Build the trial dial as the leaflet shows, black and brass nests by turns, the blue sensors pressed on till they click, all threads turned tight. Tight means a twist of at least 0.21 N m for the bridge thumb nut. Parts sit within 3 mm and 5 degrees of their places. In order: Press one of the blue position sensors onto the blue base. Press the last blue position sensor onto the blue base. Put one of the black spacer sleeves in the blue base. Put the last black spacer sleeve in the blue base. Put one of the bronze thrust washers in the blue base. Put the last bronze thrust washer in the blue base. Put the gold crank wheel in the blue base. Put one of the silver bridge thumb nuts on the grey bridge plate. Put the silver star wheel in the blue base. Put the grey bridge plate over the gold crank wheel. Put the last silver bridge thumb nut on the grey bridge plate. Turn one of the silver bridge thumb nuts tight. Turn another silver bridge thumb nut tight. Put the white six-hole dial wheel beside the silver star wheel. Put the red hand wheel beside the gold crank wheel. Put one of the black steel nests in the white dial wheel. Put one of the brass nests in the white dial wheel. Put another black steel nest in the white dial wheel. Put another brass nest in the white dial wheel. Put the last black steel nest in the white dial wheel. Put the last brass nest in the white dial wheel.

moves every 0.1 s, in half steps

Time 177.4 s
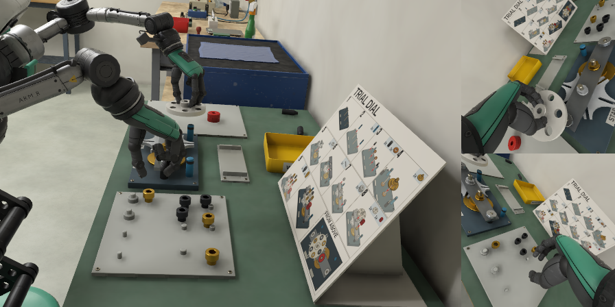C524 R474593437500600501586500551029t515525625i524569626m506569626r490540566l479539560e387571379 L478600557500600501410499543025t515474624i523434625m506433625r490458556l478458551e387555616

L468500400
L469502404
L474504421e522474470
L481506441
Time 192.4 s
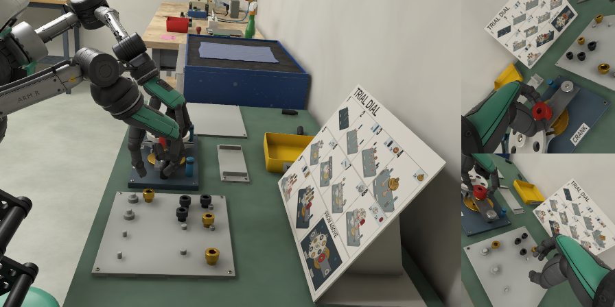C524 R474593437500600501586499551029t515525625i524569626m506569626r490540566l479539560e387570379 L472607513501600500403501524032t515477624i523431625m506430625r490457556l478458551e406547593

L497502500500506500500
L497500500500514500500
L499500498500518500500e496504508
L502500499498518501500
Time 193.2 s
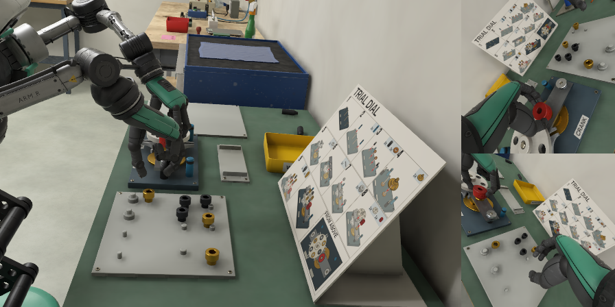C524 R474593437500600501586499551029t515525625i524569626m506569626r490540566l479539560e387571379 L472607513500600500411500545032t515477624i523430625m506430625r490457556l478458551e405550597

L497500500500510500500
L499502498
L502502499
hold
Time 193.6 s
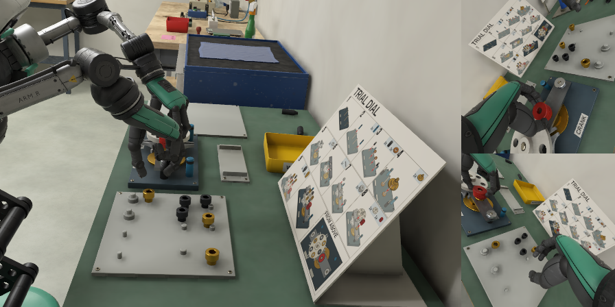C524 R474593437500600501586499551029t515525625i524569626m506569626r490540566l479539560e387571379 L472608513500600500412500548032t515477624i523430625m506430625r490457556l478458551e405551597

hold
hold
L500498500500514500500
L500500500500528500500
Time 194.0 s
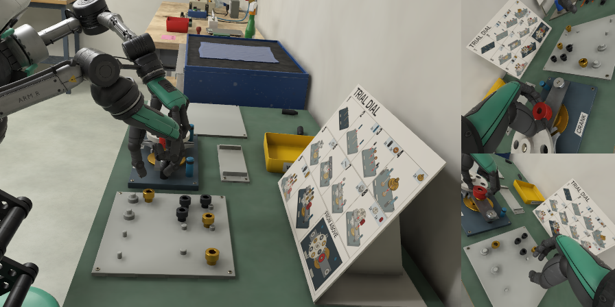C524 R474593437500600501586499551029t515525625i524569626m506569626r490540566l479539560e387570379 L472608513500600500416500554032t515477624i523431625m506430625r490457556l478458551e405552598

L500500500499532498500e500518513
L500500503499532498500
L500500500500534500500
L500502500498534501500
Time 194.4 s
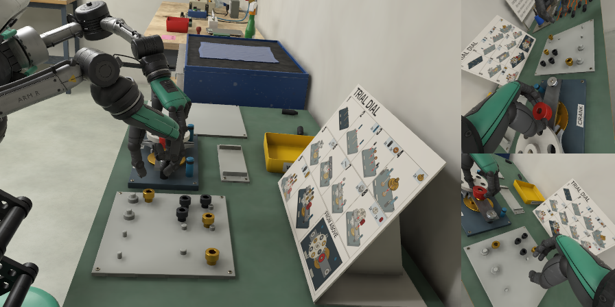C524 R474593437500600501586499551029t515525625i524569626m506569626r490540566l479539560e387570379 L472608513501600500431501573032t515477624i523431625m506430625r490457556l478458551e406556600

L500502500498532501500
L501500502500532500500
L500500500500534500500
L500500500499534498500e510520497
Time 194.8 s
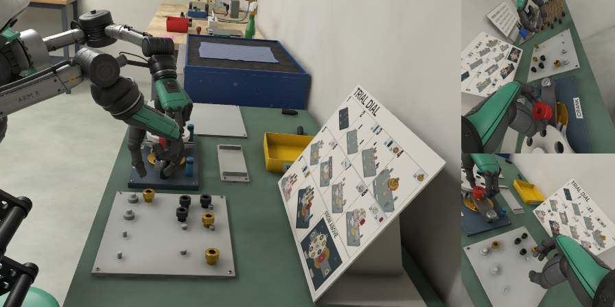C524 R474593437500600501586499551029t515525625i524569626m506569626r490540566l479539560e387570379 L472608513500600499448501586032t515477624i523431625m506430625r490457556l478458551e408562600

L500502500499532498500
L500502500500532500500
L500500500500534500500
L500500500500528500500
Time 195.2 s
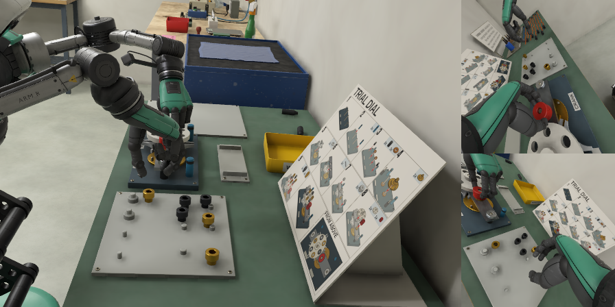C524 R474593437500600501586499551029t515525625i524569626m506569626r490540566l479539560e387571379 L472609513500600499470501596032t515477624i523430625m506430625r490457556l478458551e411566599

L500502500500504500500e500496497
L500502500500478500500
L500500500500464500500
L500502500500464500500t500476493i499512497
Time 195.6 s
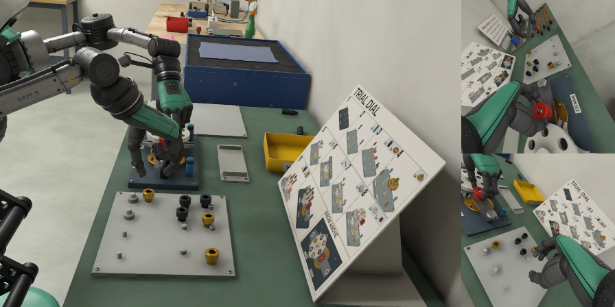C524 R474593437500600501586500551029t515525625i524569626m506569626r490540566l479539560e387570379 L472609513500600499459501591032t515477624i523431625m506430625r490457556l478458551e409564599

L500500500500478500500
hold
hold
R514494514 L500500500502486499500
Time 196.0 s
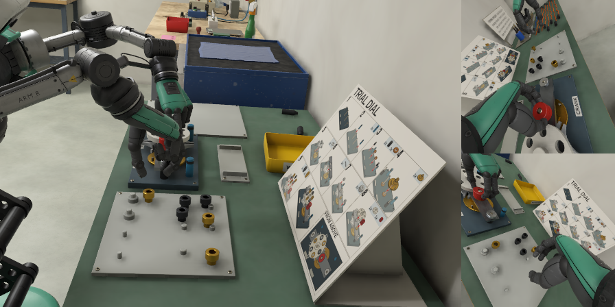C524 R475593437500600501586499551029t515525625i524569626m506569626r490540566l479539560e387570379 L472609513500600499452501588032t514477624i524431625m506430625r490457556l478458551e408563600

R532494530 L500500500502472499500
R549514545498498501500 L500498500500466500500e489470499
R553544550 L501500502500466500500
R543574540500498500500e535496521 L500500500500466500500
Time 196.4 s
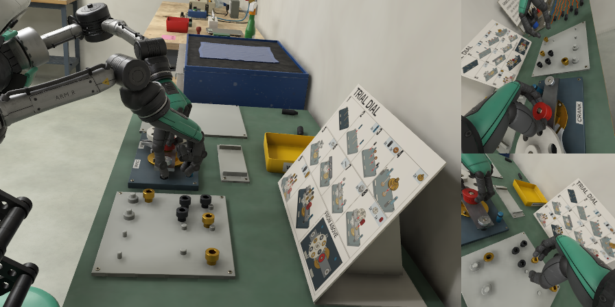C524 R485598446499600500585501552029t515525625i524569626m506569626r490540566l479539560e397567385 L472609513501600499432501573032t514477624i524431625m506430625r490457556l478458551e406558600

R526588523 L500500500500466500500t503476493
R510580510 L500498500500468500500
R503562503 L500500500500468500500
R500532500 L500500500502466499500
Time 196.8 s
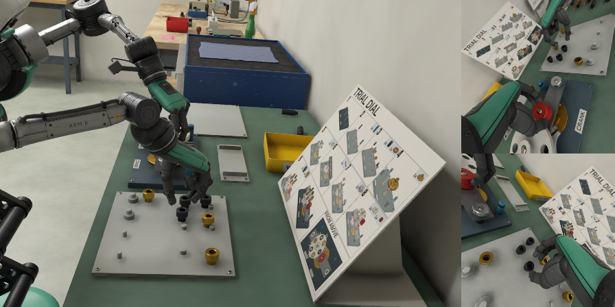C524 R487613448499600500585501552029t515525625i524569626m506569626r490540566l479539560e399569386 L472609513501600499416501555032t514477624i524431625m506430625r490457556l478458551e405553599

L500498500502466499500
R498500501 L500498500500466500500e499474480
R500500500 L500500500500466500500
R500500500 L500500500500466500500
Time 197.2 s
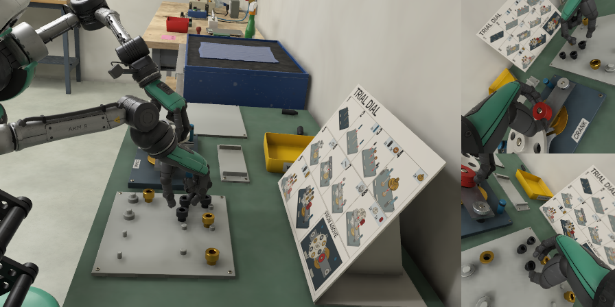C524 R487614448500600500585500552029t515525625i524569626m506569626r490540566l479539560e399570385 L472609513501600500405501532032t514477624i524431625m506430625r490457556l478458551e405548595

L500500500500466500500
L500500500500468500500
L500500500502470499500
L500500500503480500500e502486480
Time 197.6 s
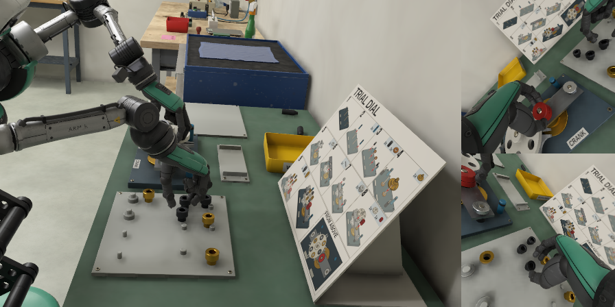C524 R487614448500600500585500552029t515525625i524569626m506569626r490540566l479539560e399570385 L472609513501600500400501510032t514477624i524431625m506430625r490457556l478458551e406545590

L500500500501494502500t503482496i498509498m500509498
L498502501498508501500t501494499i499503499m500503499
L498502501500518500500t500501500i500499500m500499500
L498502501500514500500t499501500
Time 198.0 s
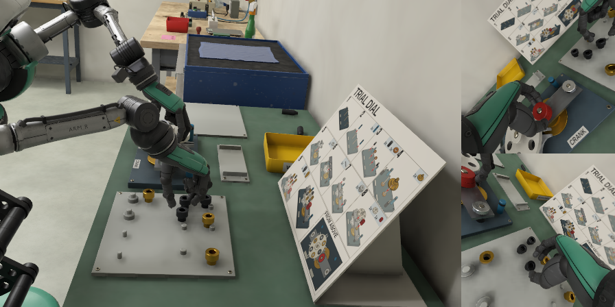C524 R487614448500600500585500552029t515525625i524569626m506569626r490540566l479539560e399570385 L472610513501600501401501516036t515479624i524429625m506428625r490457556l478458551e406545591

Lt499501500i500498500m500498500
L499500498t500502500i500498500m500498500
L500494500t500505500i500495500m500495500r500501502l500501501
L498476501t500504500r500503503
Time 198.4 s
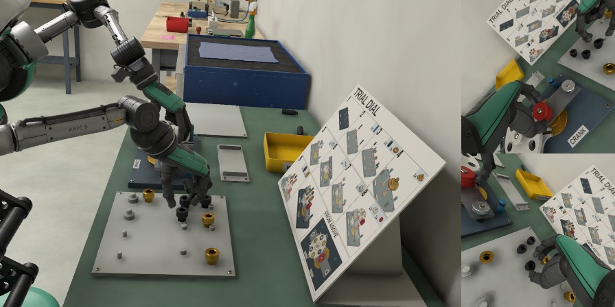C524 R487614448500600500585500552029t515525625i524569626m506569626r490540566l479539560e399570385 L472609513501600500401501517043t515483624i524425625m506425625r490458557l478459551e406546591

L498454510500502500500t500502500m500498500r500502506l501502505
L495442538500504500500r500501504l501501504e468486531
L493442570500506500500r500500503l501501506
L489454591500506500500r500499504
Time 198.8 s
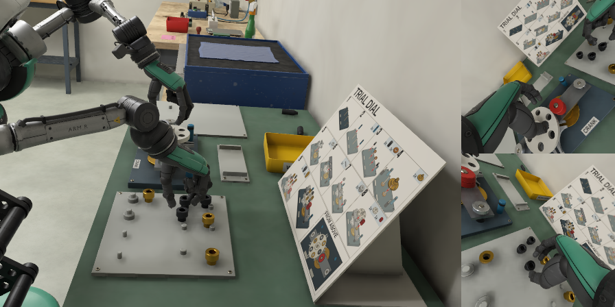C524 R487614448500600500585500552029t515525625i524569626m506569626r490540566l479539560e399570385 L471599521501600500402501519045t515484624i524424625m506424625r490460562l479460556e400544598

L489468601500506500500l500501503
L490478606501508502500r500500502e442528568
L489484604501508502500r500500502l500500501e441530561
L489488604500506500500e443538557
